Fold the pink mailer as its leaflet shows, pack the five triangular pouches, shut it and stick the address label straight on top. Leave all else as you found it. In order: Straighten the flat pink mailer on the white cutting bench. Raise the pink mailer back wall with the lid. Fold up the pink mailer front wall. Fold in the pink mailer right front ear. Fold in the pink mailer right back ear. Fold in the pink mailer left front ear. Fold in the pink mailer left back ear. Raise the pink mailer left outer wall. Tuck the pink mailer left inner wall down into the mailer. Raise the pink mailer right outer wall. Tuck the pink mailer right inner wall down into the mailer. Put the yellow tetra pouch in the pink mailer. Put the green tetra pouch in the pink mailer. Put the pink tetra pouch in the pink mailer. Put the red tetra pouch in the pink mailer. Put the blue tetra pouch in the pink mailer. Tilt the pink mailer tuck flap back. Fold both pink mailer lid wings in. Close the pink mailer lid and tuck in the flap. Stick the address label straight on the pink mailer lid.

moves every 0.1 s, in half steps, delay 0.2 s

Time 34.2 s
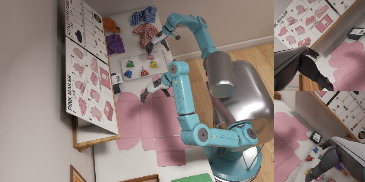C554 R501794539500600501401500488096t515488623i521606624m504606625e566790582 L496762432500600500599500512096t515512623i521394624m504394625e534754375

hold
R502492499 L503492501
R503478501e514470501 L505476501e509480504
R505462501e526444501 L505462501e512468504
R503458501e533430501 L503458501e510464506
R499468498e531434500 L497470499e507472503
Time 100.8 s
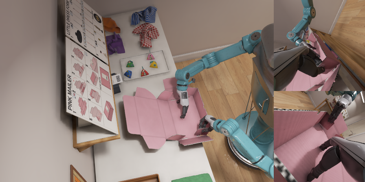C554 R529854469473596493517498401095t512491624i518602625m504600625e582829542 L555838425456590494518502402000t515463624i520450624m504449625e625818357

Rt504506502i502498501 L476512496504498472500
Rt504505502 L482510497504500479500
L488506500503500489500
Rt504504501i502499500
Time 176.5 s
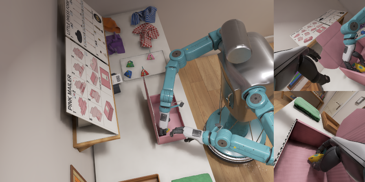C554 R503851433500600500466500406029t514523624i522566625m504568626e530802525 L521804399445582516579557477066t515493625i521413626m504413625e632783357

R500504500
Rt501506499i499498500
R500502500
hold
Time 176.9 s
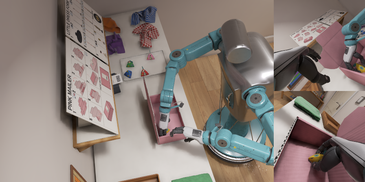C554 R503852433500600500466500406029t514522624i521565625m504567625e530803525 L521804399445582516579557477066t515493625i521413626m504413625e632783357

Rt500503500i500499500m500499500
Rt499500500i501500500m500501500
Rt500499500i500501500
Rt500499500i500502500m500502500
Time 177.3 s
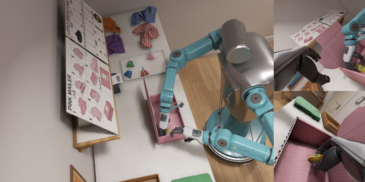C554 R503852433500600500466500406029t515522624i521565625m504567625e530803525 L521804399445582516579557477066t515493625i521413626m504413625e632783357

Rt500498500i500503500m500503500
Rt500498500i500504500m500503500
Rt500492499i500513500m500512500
Rt501487500i500521500m500519500
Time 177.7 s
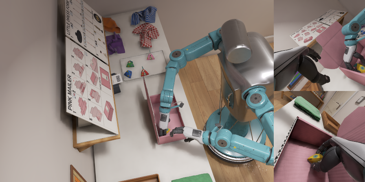C554 R503852433500600500466500406034t514519624i521567625m504570625e530803525 L521804399445582516579557477066t515493625i521413626m504413625e632783357

Rt501488500i500519500m500517500
Rt500494500i500509500m500508500
Rt500498500m500501500
hold
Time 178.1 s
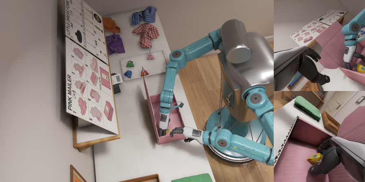C554 R503852433500600500466500406066t515507624i521588625m504588625e530803525 L521804399445582516579557477066t515493625i521413626m504413625e632783357

R500498500
R500494500
R500474500e497478502
R500444500e492454502
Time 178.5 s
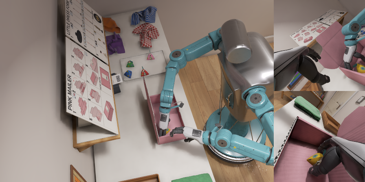C554 R503852433500600500466500406067t515506624i521588625m504588625e530803525 L521804399445582516579557477066t515493625i521413626m504413625e632783357

R500416500e492440502
R500398500e497446499
R501410532500502500500e489462532
R502448592500506500500e475484594
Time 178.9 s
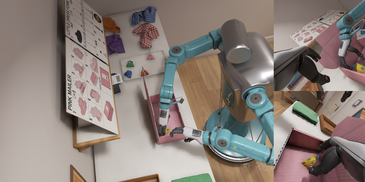C554 R503838433500600500466500406067t515506624i521588625m504588625e529795526 L521804399445582516579557477066t515493625i521413626m504413625e632783357

R498480637500508500500e472498640
R500492652499508498500e485502651
R501494651501508497500
R501492651502508499500
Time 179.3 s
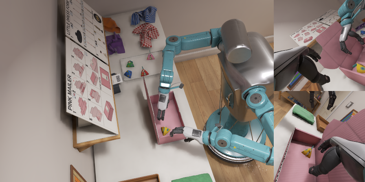C554 R503828453499600499462499407067t515506624i521588625m504588625e525790543 L521804399445582516579557477066t515493625i521413626m504413625e632783357

R501494651502508499500
R501494651501510497500e543498635
R491496645502510496500
R474498636503512498500
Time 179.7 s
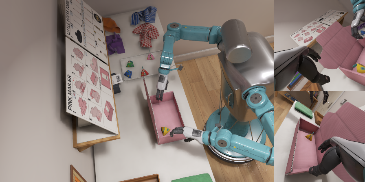C554 R504826485499600499456499410067t515506624i521588625m504588625e528791573 L521804399445582516579557477066t515493625i521413626m504413625e633783357

R444502620502518499500
R408508599501524497500
R386512589501528497500
R383514589502530499500e502498503
